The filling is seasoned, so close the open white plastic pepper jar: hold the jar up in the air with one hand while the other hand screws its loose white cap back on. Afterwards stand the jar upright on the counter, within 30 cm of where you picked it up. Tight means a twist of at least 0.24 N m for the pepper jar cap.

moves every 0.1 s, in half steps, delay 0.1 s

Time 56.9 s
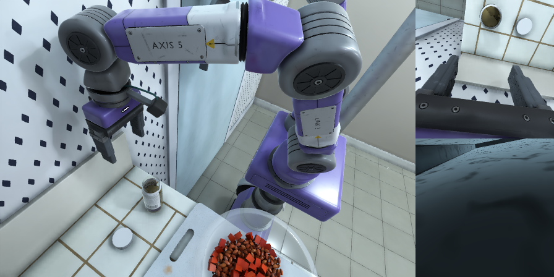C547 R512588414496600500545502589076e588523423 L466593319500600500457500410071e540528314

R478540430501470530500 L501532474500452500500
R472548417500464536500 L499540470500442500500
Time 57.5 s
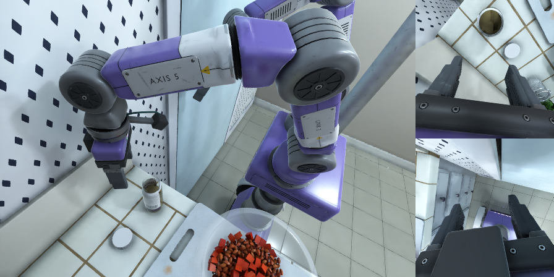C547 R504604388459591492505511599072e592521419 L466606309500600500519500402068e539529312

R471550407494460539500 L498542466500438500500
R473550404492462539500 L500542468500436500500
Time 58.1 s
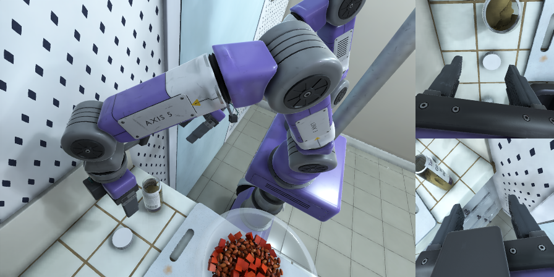C547 R496620356434564461457510590072e584525396 L466620298501600501579500439068e534533311

R475546404482466540500 L498540468498436500500
R477548402480468540500 L498540468500438500500
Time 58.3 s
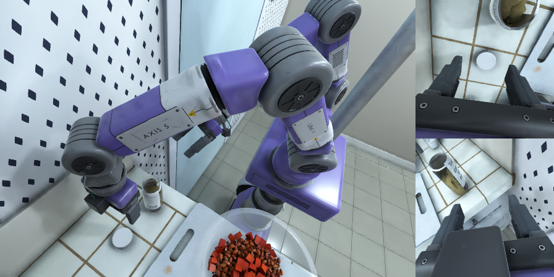C547 R494625345431551448444508582072e579532384 L465624294500600500592500461068e532534311

R479544406480472538500 L498538468500442502500
R483540417480478534500 L499534472500448502500
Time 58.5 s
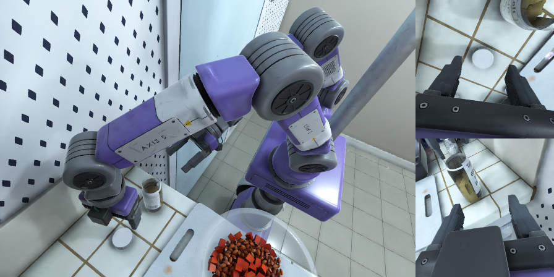C547 R492630334432537437433505574072e571541377 L465629291500600500599500483068e529536311

R487530439483482526500e460580466 L502526480500460500500
R492522461488488515500 L501516488500474500500
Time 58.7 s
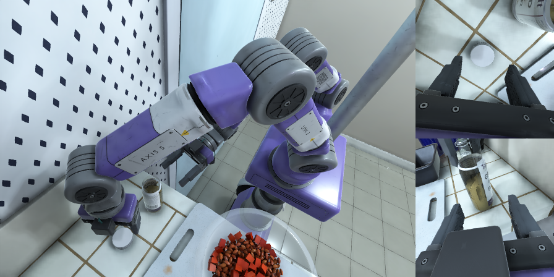C547 R490634325434524429427502569072e565551372 L465632288500600500600500502068e528538311

R494510479493494509500 L499508494500488500500
R497504492 L500504498500496500500
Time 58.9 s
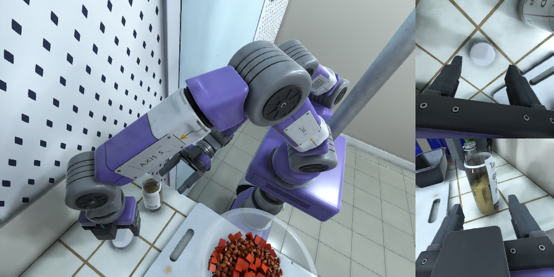C547 R489636322436518426425501566072e562558369 L465634287500600500600500510068e527539311

hold
hold
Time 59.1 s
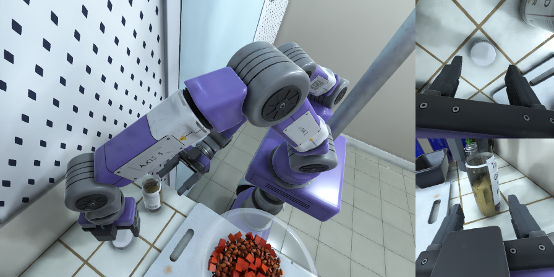C547 R489636321436517425424500565072e562560369 L465634287500600500599500511068e526539311

R498502500500500500497 L500500500500500500496
R491504493 L500510500
R482506482 L498522500
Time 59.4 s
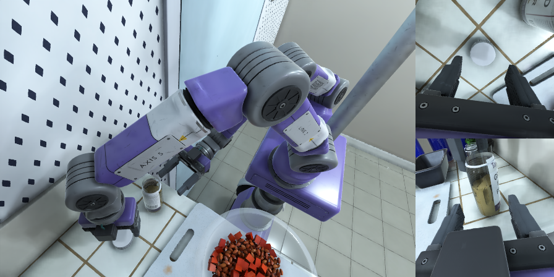C547 R489636321436517425424500565072e561560369 L465634287500600500599500511068e526539311

R466508466 L496540502498502500500
R455510455502502500500 L494552503
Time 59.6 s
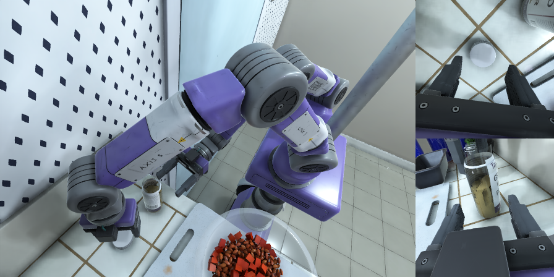C547 R487637320436517425424500565072e561561369 L465636287500600500599500511068e525540310

R457512455 L496550502
R463510460 L498542500
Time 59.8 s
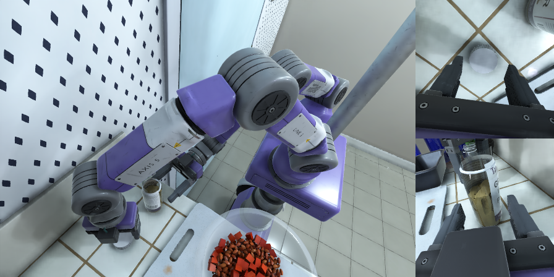C547 R482638315435517426425500566069e560565368 L465642287500600500599500510064e523543311

R477506474 L500526500
R488504487 L500514500
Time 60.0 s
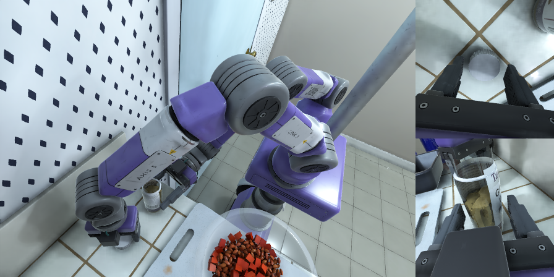C547 R478639310435518426425500566069e559568367 L464647287500600499599500510064e521545311

hold
hold
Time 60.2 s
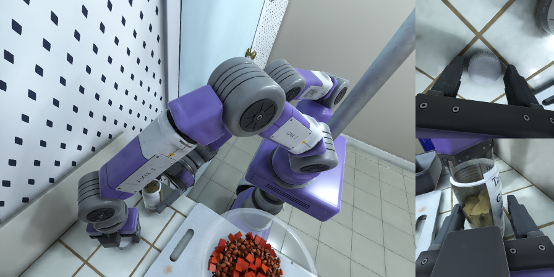C547 R476639308435518426425500566069e559570366 L464649287500600499599500510064e520546311

L500500500
hold
R498500500500500500478 L500500500500500500478
hold
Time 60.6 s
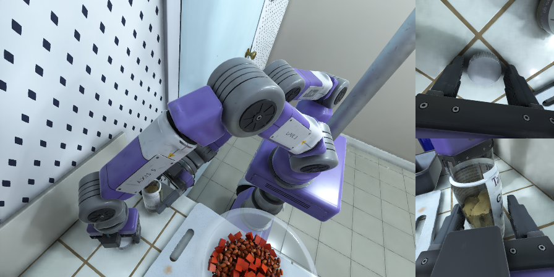C547 R476639308435518426425500566069e558570366 L464649287500600499599500510064e520546311

R500500500
hold
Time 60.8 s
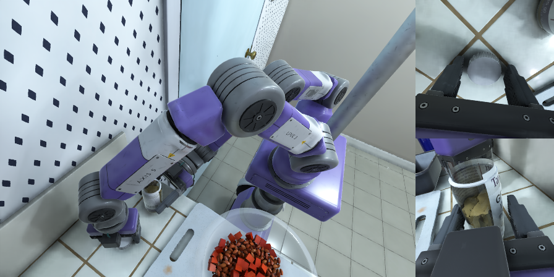C547 R476639308435518426425500566069e558570366 L464649287500600499599500510064e520546311

hold
hold
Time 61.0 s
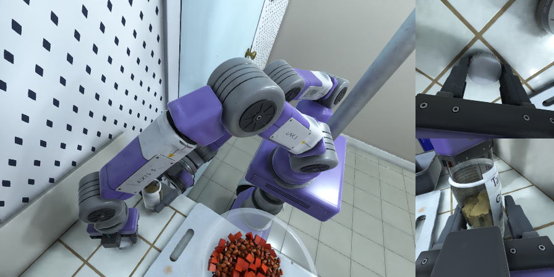C547 R476639308435518426425500566054e558570366 L464649287500600499599500510048e520546311

L500498500
R502492502 L500490500500500500492
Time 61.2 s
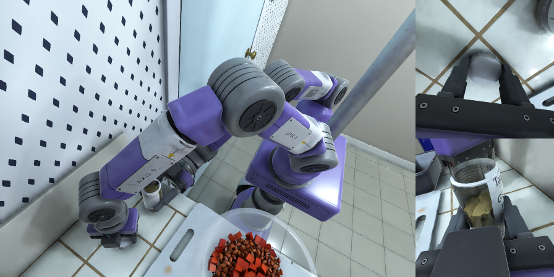C547 R476639308435518426425500566052e558570366 L464649287500600499599500510048e520546311

R502482504500500500491e508486497 L500476500
R502460502500500500490e512472499 L500454500500498500500
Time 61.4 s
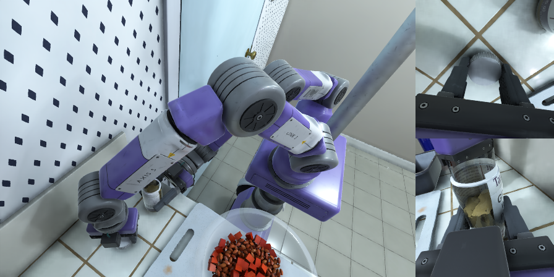C547 R476639309435518426425500566052e559569366 L464648287500600500599500510048e521545311

R500444500500500500490e515460506 L500430500500492500500
R494432497e515456510 L500410500500484500500
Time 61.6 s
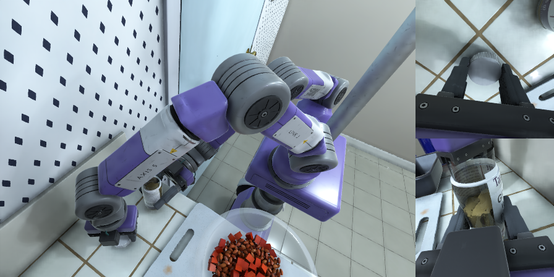C547 R477635309435518426425500566052e560567366 L464643287500600500599500511048e522543311

R489434495e513462511 L500396500500478498500
R489448493 L500388502500472498500
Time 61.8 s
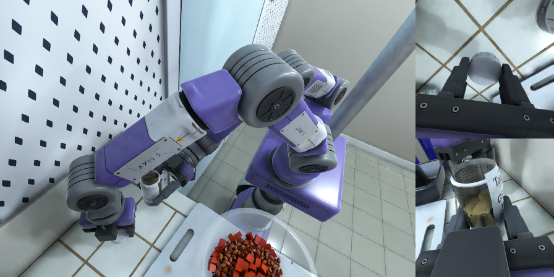C547 R476628309435518426425500566052e562562367 L464634287499600500599501516048e526540312

R491468493 L503388506500468500500
R495484494 L508390513500466500500
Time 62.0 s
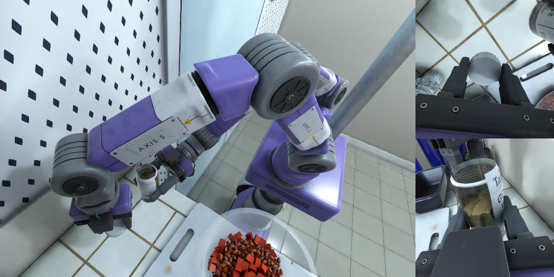C547 R475622308435518426425500566052e563558368 L464621287500600499596500527048e530536312

L515396526500466500500
L525412545500464498500
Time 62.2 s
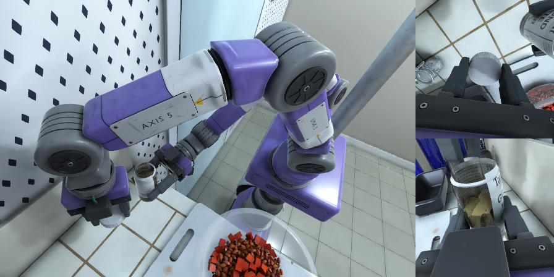C547 R474620307435518426425500566052e563558369 L465609288500600500592500539048e534532313

L535432562500462498500
L541458574500460500500
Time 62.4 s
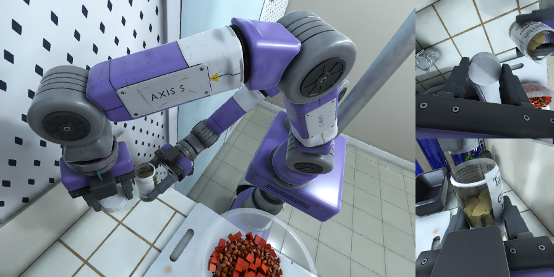C547 R474620307435518426425500566052e563558369 L468599293500600499586500551048e539528314

L541480576500460500500
L533498561502468500500
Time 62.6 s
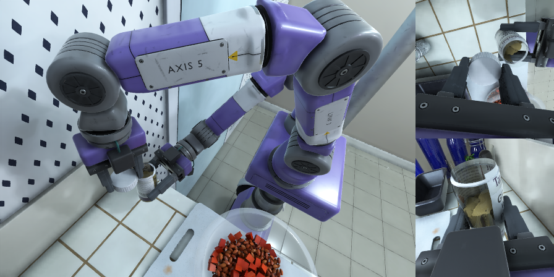C547 R474620307435518426425500566052e563558369 L472593301500600499577501563048e545525315

L523508542502478500500
L510512521
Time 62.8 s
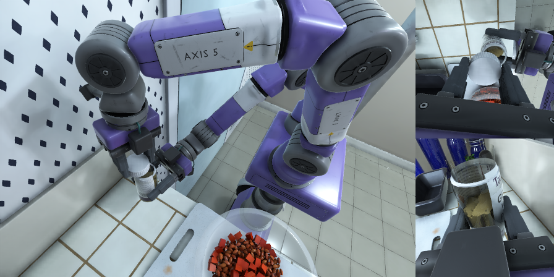C547 R474620307435518426425500566052e563558369 L476593308500600499569500573048e550523314

L503510508
L500508502
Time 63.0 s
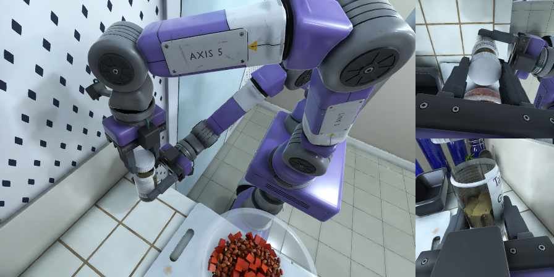C547 R474620307435518426425500566052e563558369 L477594311500600500565500576048e551522313

R500498500 L500504500500498500500
hold
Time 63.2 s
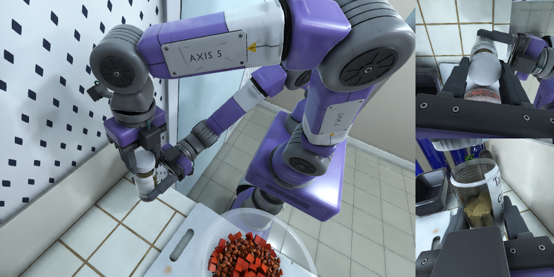C547 R474620307435518426425500566052e563558369 L478595311500600500565500576048e551522314

hold
hold
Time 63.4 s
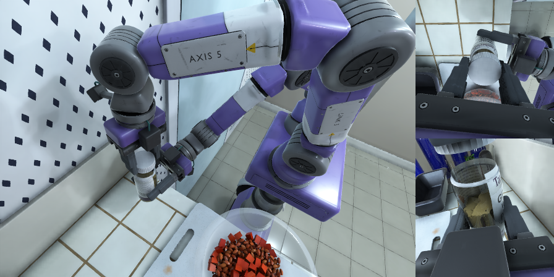C547 R474620307435518426425500566052e563557369 L478595311500600500565500576048e551522314

L498504498
L498508498498500500500
L500510498
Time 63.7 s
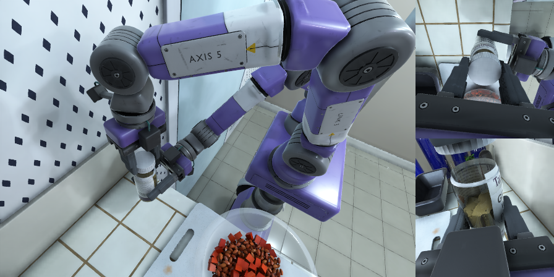C547 R474620307435518426425500566052e563557369 L477596311500600500565500576048e551522314

L500510500
L500512500
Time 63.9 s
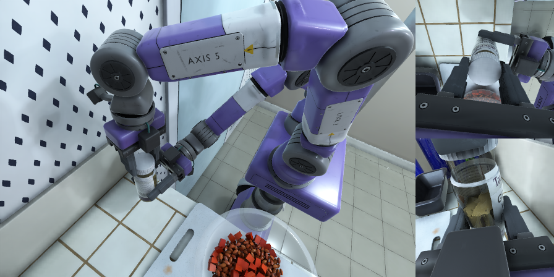C547 R474620307435518426425500566052e563557369 L477597311500600499565501576048e550522314

L500512500
L500510500
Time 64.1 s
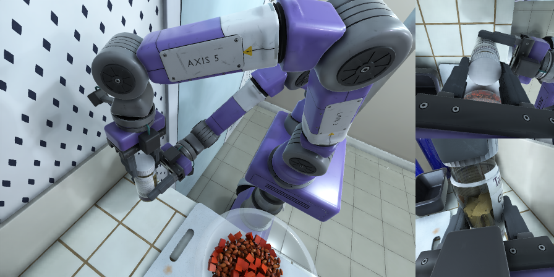C547 R474620307435518426425500566052e563557369 L477598311500600499565501576048e550523314

L500510500
L500508500
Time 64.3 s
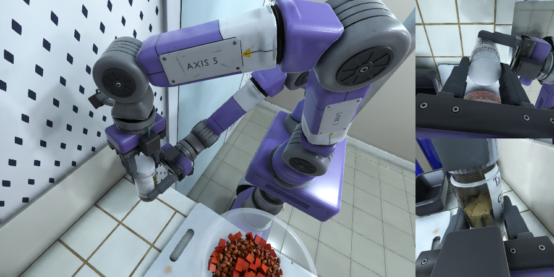C547 R474620307435518426425500566052e563557369 L477599311500600499565501576048e550523314

hold
hold
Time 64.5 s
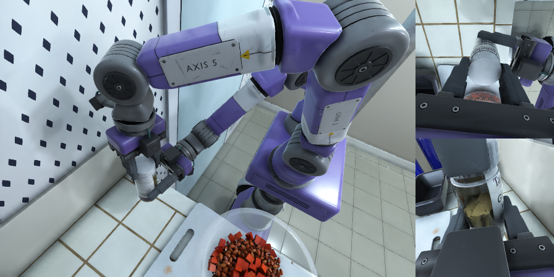C547 R474620307435518426425500566052e563558369 L477600311500600499564500576048e550523314

hold
hold
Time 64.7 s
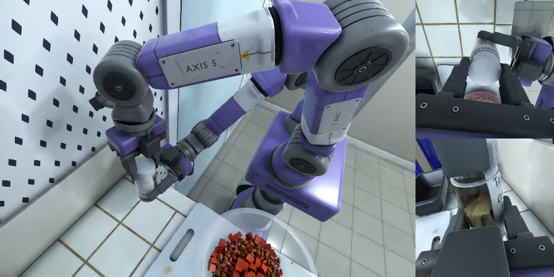C547 R474620307435518426425500566052e563558369 L477600311500600499564500576048e549523314

L500500500500520500500
L500502500500542500500
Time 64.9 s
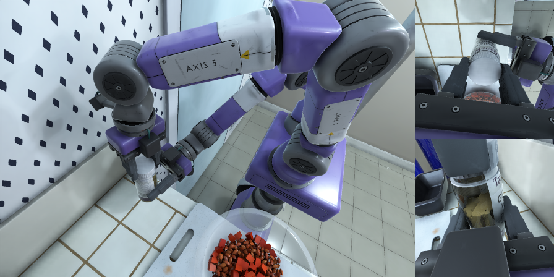C547 R474620307435518426425500566052e563558369 L477600311500600499564500576048e550523314

L500502500500566500500
L500502500500584500500
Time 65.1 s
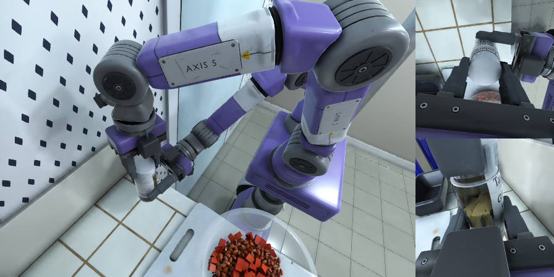C547 R474620307435518426425500566052e563558369 L477600311500600499575500566048e550523314

L500502500500596502500
L500502500500604502500
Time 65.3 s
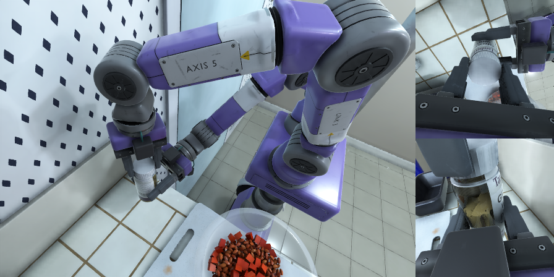C547 R474620307435518426425500566052e563558369 L477600311500600499592500539048e550523314

L500502500500608500500
L500502500500608500500
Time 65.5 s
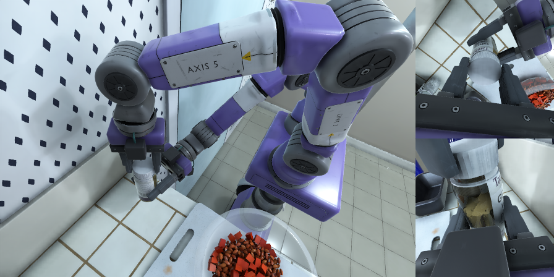C547 R474620307435518426425500566052e563558369 L477600311499600499600501501048e550523313

L500502500500608500500
L502502500500608500500
